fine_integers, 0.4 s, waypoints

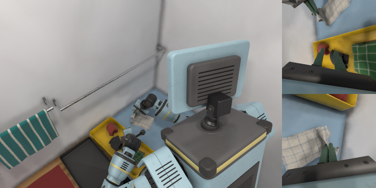R 612 32 82, 43 31 -85, 69 50 53, 3. L 451 193 127, 71 -16 -68, -67 14 -73, 30. Base. Camera -122 456 1099, 60 -39 -70, -52 -85 2
61200,3229,8180,12746,24946,7081,261,45125,19350,12745,-15736,19453,-8534,2980,0,0,0

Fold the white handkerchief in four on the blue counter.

58969,1665,8249,12735,24880,7253,328,45114,19330,12722,-15736,19451,-8531,2980,7,12,2
